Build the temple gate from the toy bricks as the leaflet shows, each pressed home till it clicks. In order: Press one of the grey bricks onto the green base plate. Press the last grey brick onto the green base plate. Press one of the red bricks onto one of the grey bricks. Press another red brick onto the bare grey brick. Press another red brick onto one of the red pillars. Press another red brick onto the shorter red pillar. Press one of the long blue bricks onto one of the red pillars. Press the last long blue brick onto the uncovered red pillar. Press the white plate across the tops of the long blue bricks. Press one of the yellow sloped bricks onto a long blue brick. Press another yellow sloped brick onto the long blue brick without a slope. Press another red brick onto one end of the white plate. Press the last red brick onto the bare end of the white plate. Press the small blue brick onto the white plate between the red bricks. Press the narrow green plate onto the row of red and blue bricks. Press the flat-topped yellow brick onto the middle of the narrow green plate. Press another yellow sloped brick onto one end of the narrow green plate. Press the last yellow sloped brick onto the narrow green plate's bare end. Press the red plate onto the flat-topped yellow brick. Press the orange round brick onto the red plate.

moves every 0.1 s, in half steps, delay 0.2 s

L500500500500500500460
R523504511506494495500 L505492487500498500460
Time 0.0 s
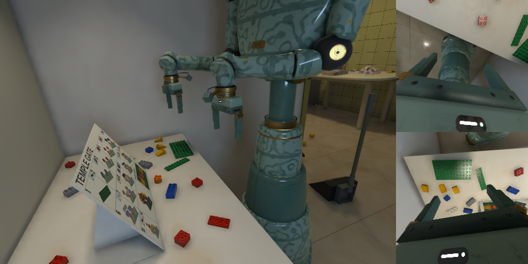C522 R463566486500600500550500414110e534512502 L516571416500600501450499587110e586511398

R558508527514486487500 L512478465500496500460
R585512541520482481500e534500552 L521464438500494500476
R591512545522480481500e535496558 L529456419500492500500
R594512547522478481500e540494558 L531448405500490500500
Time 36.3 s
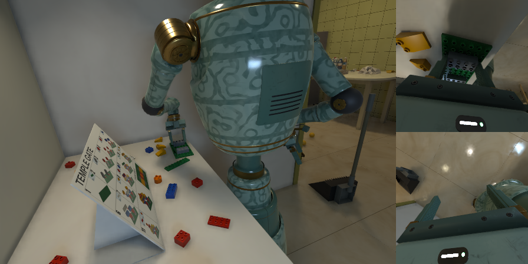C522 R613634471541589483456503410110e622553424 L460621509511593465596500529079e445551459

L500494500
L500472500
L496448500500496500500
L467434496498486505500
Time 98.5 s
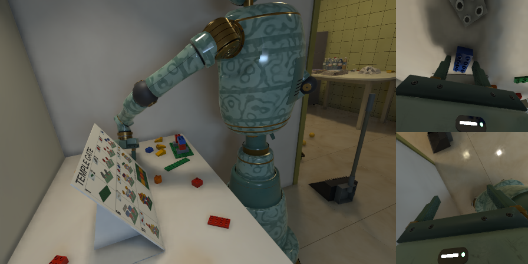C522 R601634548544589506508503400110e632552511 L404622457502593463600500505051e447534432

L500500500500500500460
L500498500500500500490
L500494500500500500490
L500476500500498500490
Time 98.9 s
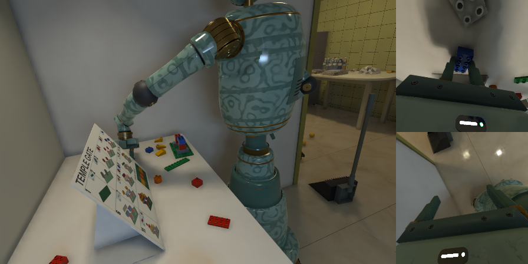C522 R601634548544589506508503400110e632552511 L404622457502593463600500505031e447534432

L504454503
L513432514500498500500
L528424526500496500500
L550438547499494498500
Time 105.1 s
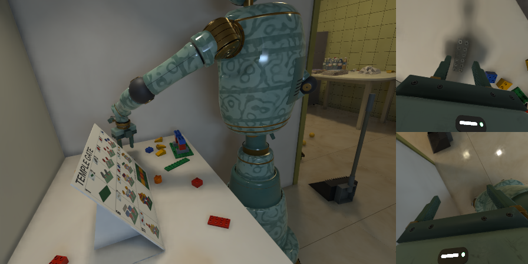C522 R601634548544589506508503400110e632552511 L395615486487599511566500575051e445532430

hold
hold
hold
L499510498500498500500
L498522496
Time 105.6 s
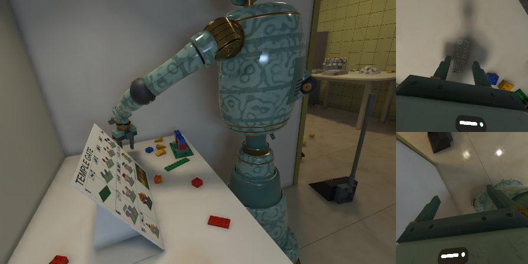C522 R601634548544589506508503400110e632552511 L395615486487598511566500575051e445532430

L498532496
L499536498
L498530501
L500520500
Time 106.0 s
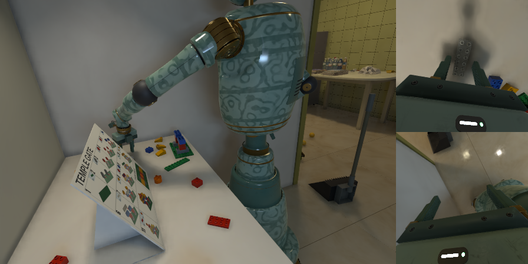C522 R601634548544589506508503400110e632552511 L394621486487599511566500575051e447535433

L500510500
hold
hold
L500498500500500500460
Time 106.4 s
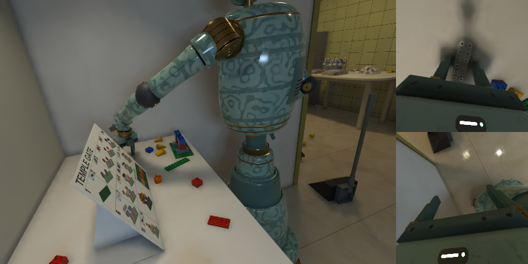C522 R601634548544589506508503400110e632552511 L394624486487599511566500575051e448536435

L500498500500500500460
L500498500500500500460
L502500499500500500490
L500496500500500500490
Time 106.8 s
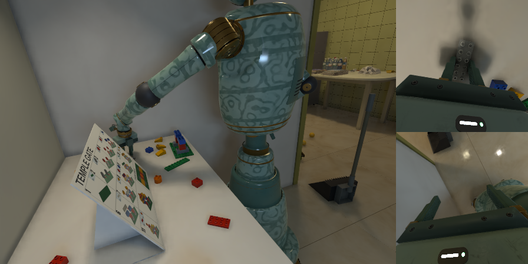C522 R601634548544589506508503400110e632552511 L394624486487599511566500575031e448536435

L500474500500500500490
L503448501
L521426503500506500500
L545420509500512500500
L574432515502518499500
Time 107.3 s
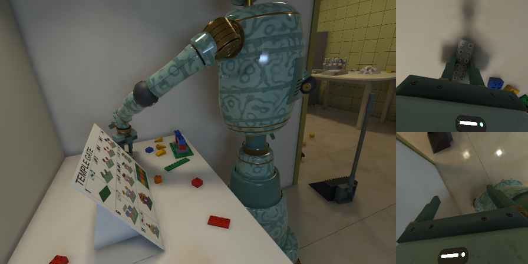C522 R601634548544589506508503400110e632552511 L395617486486598511566501575031e445532428

L596450520501522497500
L608464521499524498500
L613468522499526498500
L613470522501528497500e498488483
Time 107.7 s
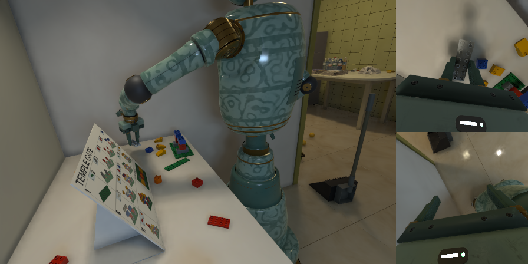C522 R601634548544589506508503400110e632552511 L411604489488598513575501566031e445528417

L613470522501528497500
L615470522499528498500
L613470522499528498500
L613472522499526498500
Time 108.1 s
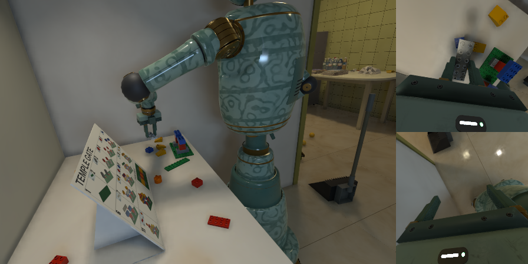C522 R601634548544589506508503400110e632552511 L434598493490598516586500550031e444526415

L609478522499522498500
L594498519499520498500
L573522513499516498500
L541538507
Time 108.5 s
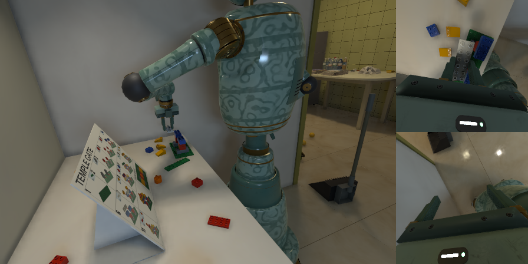C522 R601634548544589506508503400110e632552511 L456593498493598516594501535031e444528419

L517538503
L503524501500502500500
hold
hold
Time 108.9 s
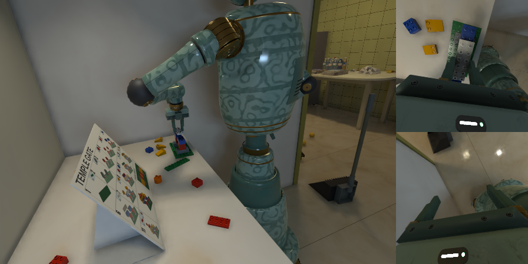C522 R601634548544589506508503400110e632552511 L463600499495599516596500529031e446532421

hold
L501506497
L501512497
L501514497
L500512500
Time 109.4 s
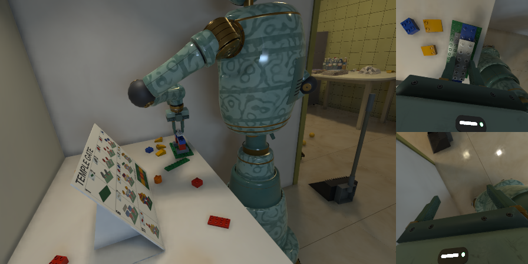C522 R601634548544589506508503400110e632552511 L464601499495599516596500529031e447533421

L500512500
L500514500
L500522500
L500526500500500500500
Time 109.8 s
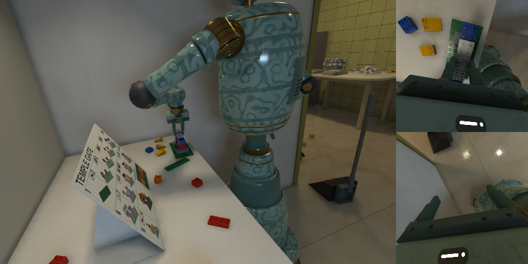C522 R601634548544589506508503400110e632552511 L463603499495598517596500529031e447534421

L500522500
hold
hold
L500512500
